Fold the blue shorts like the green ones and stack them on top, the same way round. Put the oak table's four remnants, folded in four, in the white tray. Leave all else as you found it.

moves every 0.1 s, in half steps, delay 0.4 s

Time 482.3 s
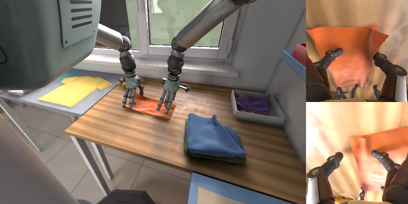C535 R518613410491599505449500414060t500460645i523603629m500538647r477603629e562488368 L473613423513599492551500586061t500540645i523397629m500462647r477397629e410498396

hold
hold
L499496501t500498500m500502500
L500496506500500497500t500495500m500505500
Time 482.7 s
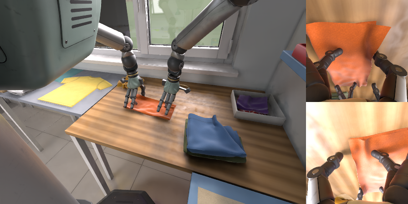C535 R518614410491599505449500414060t500460645i523603629m500538647r477603629e562489368 L475613424513599493551500586061t500540645i523397629m500462647r477397629e413498395

L500498508501500496500t500491500m500508500
Rm500501500 L499498513503500494500t500489500m500511500
L499496516503498494500t500488500m500512500
L499496516503498494500t500494499i500501501m500509498r500501501
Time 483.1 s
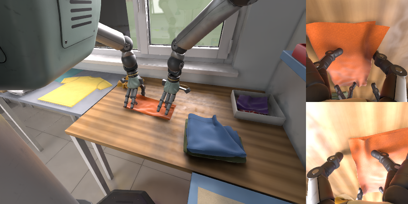C535 R518614410491599505449500414060t500460645i523603629m500538647r477603629e562489368 L475613424514599493551499586059t500539645i523397629m500463647r477397629e413498394

L497496514503500494500t500482494i500505504m500527490r500504503
L496496513503500494500t500498500i500501500m500502500r500501500
L494496514503498494500t500500501i500499499m500499501r500499499
L493496513503498494500t500503502m500490504
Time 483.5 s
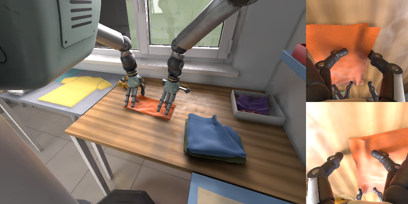C535 R518614410491599505449500414060t500460645i523603629m500538646r477603629e562489368 L476613428518598494550496586036t500528645i523397629m500474647r477397629e412499395

L492496514503500494500
L493496516503500494500
L496496513
L496498513
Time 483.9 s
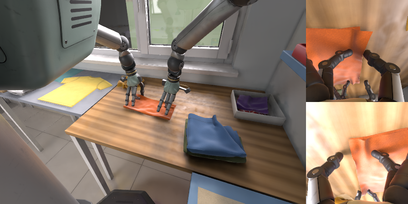C535 R518614410491599505449500414060t500460645i523603629m500538646r477603629e562489368 L475612431521598496549493587023t500523644i523398630m500482645r477398630e410499396

L497498514
L497496514501500499500
L499496510
L497498508
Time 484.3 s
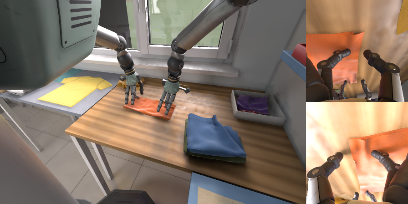C535 R518614410491599505449500414060t500460645i523603629m500538646r477603629e562489368 L474612435524597497549490587027t500523645i523397629m500479646r477397629e408499396

hold
hold
L499496496
hold
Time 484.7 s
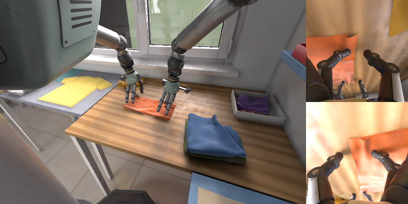C535 R518614410491599505449500414060t500460645i523603629m500538646r477603629e562489368 L475612438525597498549490587027t500523645i523397629m500479646r477397629e410499395

R499496499t500502500m500499500 L497494497t500501500m500499500
R497484497501506499500t500505500m500495500 L494482494499498501500
R494468497501512499500m500491500 L490466490
R490460496499520499500t500505500m500495500 L484454487500498503500
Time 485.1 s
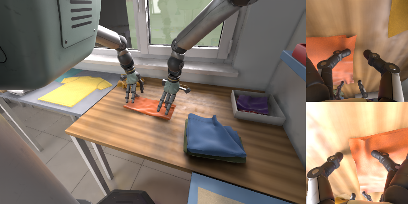C535 R518614410491599505449500414060t500460645i523603629m500538646r477603629e562489368 L475612438525597498549489587027t500523645i523397629m500479646r477397629e411500395

R487462496497526497500t500505500m500495500e497482508 L480450486500498506500
R483470497497530497500t500505500m500496500 L475456486499496504500
R480478497499532499500t500503499m500496499 L470462487500496503500
R477484497499534499500t500512497i500496504m500482495r500496504 L465468490500496503500
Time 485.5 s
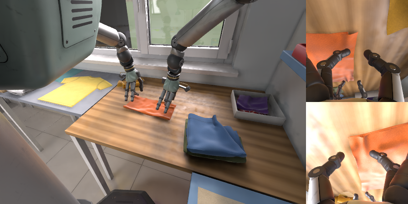C535 R518610410492600506444500417051t500464645i523603629m500533646r477603629e563487367 L474607437524597498548490587028t500524645i523397629m500478646r477397629e408497397

R476486496497532497500t500502500i500499500m500499500r500500501 L463472492e466472511
R473488496497532497500t500508499i500498502m500491499r500498502 L459474493500498503500
R470490496499532499500t500497501i500502498m500507502r500501499 L458476492500496503500
R470492496499532499500 L458478492500496503500
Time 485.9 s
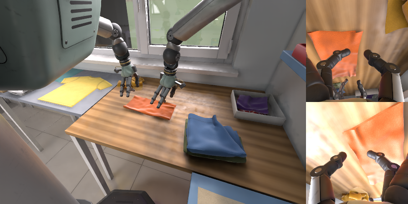C535 R514604409495600505426500433042t500469645i523603629m500528646r477603629e563485368 L468598435521598499546491588028t500524645i523397629m500478646r477397629e399490402

R470494496499534499500r500502498 L456478493500496503500
R472496497499534499500i500503497r500502498 L459478493500498503500
R472498497497532500500i500503498 L460478492500498503500
R473498499497532500500r500503497 L462478490500496503500
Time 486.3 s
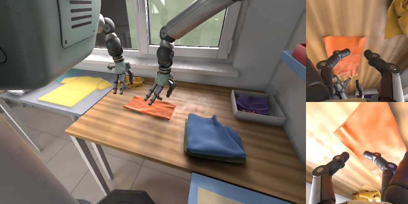C535 R509602409497600504412500453032t500474644i523602630m500523645r477601631e560486370 L460593434519598499544492590028t500524645i523397629m500478646r477397629e390484404

R472498497499534501500 L462478490
R473500496499532501500 L462478490501498501500
R473504496499532501500e482508513 L462480487500496503500
R470504499500532500500 L460480489500496503500
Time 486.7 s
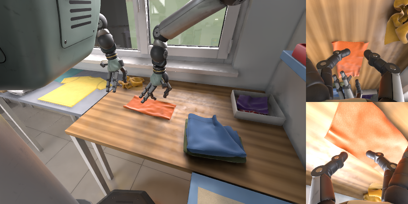C535 R503602409499600503403500476039t500471645i523601630m500527646r477600631e557488373 L451589433517599500542493591028t500524645i523397629m500478646r477397629e381480405

R472504500500532500500 L462480490500498503500
R472506497499534501500 L462482490501498501500
R472508497500534503500 L463482489501496501500
R470510499500532503500 L462482487500496503500
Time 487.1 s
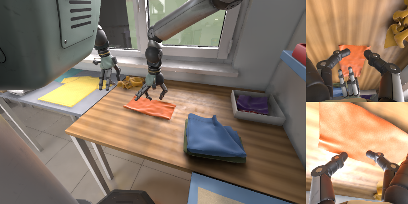C535 R497603408499600502400499501039t500471645i523602629m500527646r477601631e553491375 L443584431515599501539493592028t500524645i523397629m500478646r477397629e373476405

R472510497499530501500 L463484489500498503500
R477508497499526501500 L469488492501498501500
R482506499500518500500 L479490493501498501500
R492504497500510500500 L489494494
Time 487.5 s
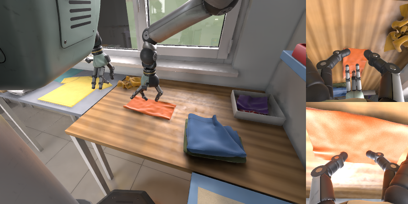C535 R491604408498600502404498526039t500471645i523602629m500527646r477601631e550494377 L435580429514599502537493592028t500524645i523397629m500478646r477397629e365473403

hold
hold
hold
hold
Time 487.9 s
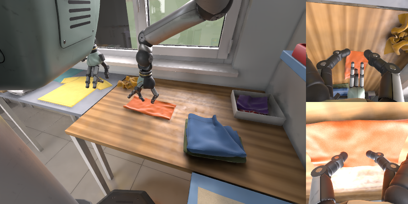C535 R486606408498600501409498542039t500471645i523602629m500527646r477601631e546498378 L429578427513599503536492593028t500524645i523397629m500478646r477397629e359471402

R499508499
R497518497
R496528496
R497530497
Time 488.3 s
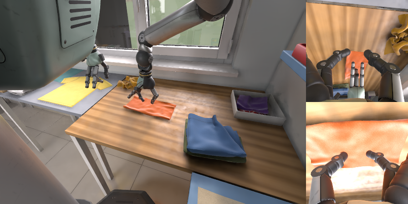C535 R487606408498600501410498543039t500471645i523602629m500527646r477601631e546498378 L429578427512599503536493593028t500524645i523397629m500478646r477397629e359471402

R497526497
R499520499
R499512499
R500508497
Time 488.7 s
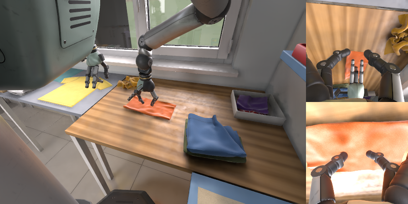C535 R486611408498600501410498543039t500471645i523602629m500527646r477601631e544500378 L429578427512599503536493593028t500524645i523397629m500478646r477397629e359471402

hold
Rt500500501m500501501
hold
R500508497
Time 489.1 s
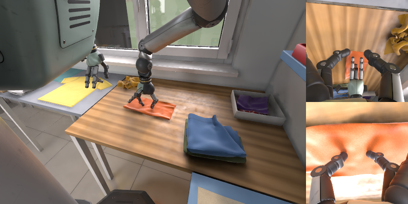C535 R486614408498600501410498543039t500471644i523602629m500527646r477601631e543503378 L429578427513599503536493593028t500524645i523397629m500478646r477397629e359471402

Rt500508500i500501499m500491500r500504496
Rt500519499m500487499
Rt500519499m500487499
Rt500519498m500487498r500504496
Rt500514497m500487497
Rm500487497
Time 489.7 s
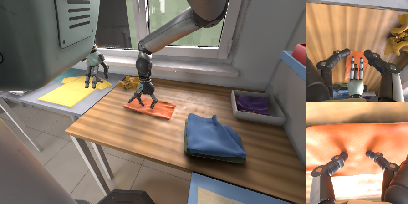C535 R486614408498600501410498543033t500473645i523603629m500524646r477601631e543503378 L429578427513599503536493593028t500524645i523397629m500478646r477397629e359471402

Rm500489497
hold
hold
hold
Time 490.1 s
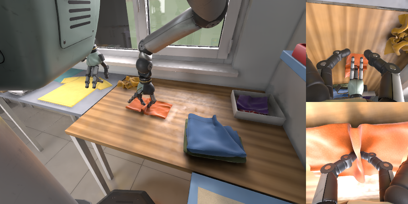C535 R486615408498600501410498543002t500492643i523603628m500511645r477602630e543503378 L429578427513599503536493593028t500524645i523397629m500478646r477397629e359471402

hold
R501502496
R501498496
R500490497
R500482497t500506498e501488504
R500480497e503484506
R500478497
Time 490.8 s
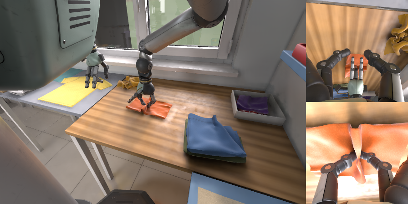C535 R486614408498600501410498543001t500491643i523603628m500510645r477602630e543503377 L429578427513599503536493593028t500524645i523397629m500478646r477397629e359471402

R499478499
R499480499
R500484497
R500488497
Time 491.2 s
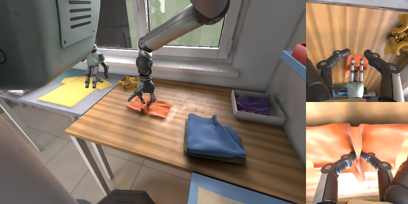C535 R486611408498600501410497543001t500491644i523603628m500510645r477602630e544501378 L429578427512599503536493593028t500524645i523397629m500478646r477397629e359471402

R499492499
hold
hold
hold
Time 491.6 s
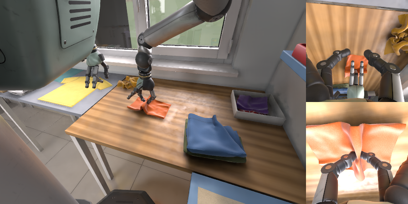C535 R486608408498600501410497543001t500491644i523603628m500510645r477602630e545499378 L429578427513599503536493593028t500524645i523397629m500478646r477397629e359471402

R501492499
R501482499501500501500
R501472501503500500500
R501464501503500500500
R503460503504500501500
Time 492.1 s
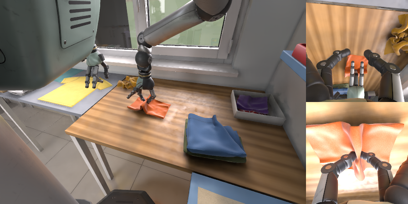C535 R486607408498600501410498543001t500491644i523603628m500510645r477602630e545498378 L429578427512599503536493593028t500524645i523397629m500478646r477397629e359471402

R503458503
R503460503503500500500
R504458504503500500500
R506456506503500500500
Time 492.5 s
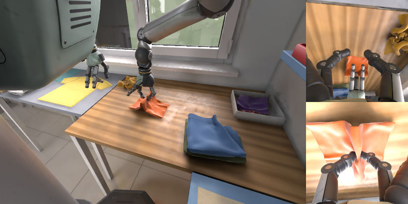C535 R486602408497600502410497543001t500491644i523603628m500510645r477602630e547496378 L429578427512599503536493593028t500524645i523397629m500478646r477397629e359471402

R506454506503502500500
R506456506504502501500e508474500
R506454506506502500500
R507454507504502499500
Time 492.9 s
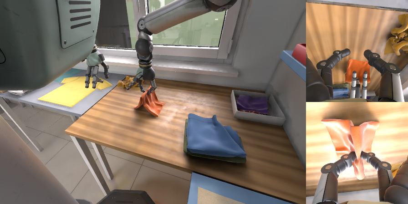C535 R487593410497600505410495543001t500491644i523603628m500510645r477602630e550492377 L429578427513599503536493593028t500524645i523397629m500478646r477397629e359471402

R510452507504504499500e507466501
R511452511506504500500e510450501
R511452511506502500500e508454500
R508460506503502500500e508470497
